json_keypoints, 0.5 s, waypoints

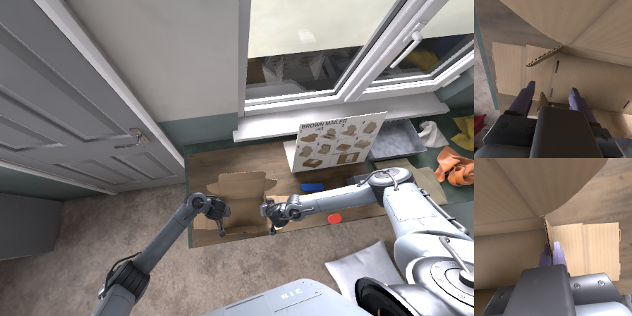R 272 -186 45, 31 -2 -95, -15 -99 -2, 6. L 297 43 71, 0 0 -100, -21 -98 0, 69. Base. Head -17 69. Camera 214 -16 963, 35 -10 -93, -29 -96 0
{"right": {"points": [234.6, -182.9, 159.3, 273.6, -172.8, 45.5, 269.7, -198.7, 44.9]}, "left": {"points": [296.1, 43.4, 191.1, 287.1, -0.7, 71.3, 306.1, 86.6, 71.0]}, "base": [0.0, 0.0, 0.000], "head": [-0.289, 1.201]}

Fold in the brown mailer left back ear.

{"right": {"points": [234.5, -182.9, 158.9, 273.2, -175.8, 45.1, 270.3, -195.6, 44.6]}, "left": {"points": [282.0, 55.3, 184.4, 288.2, 7.9, 65.6, 307.1, 95.1, 65.3]}, "base": [0.2, -0.1, 0.001], "head": [-0.286, 1.198]}
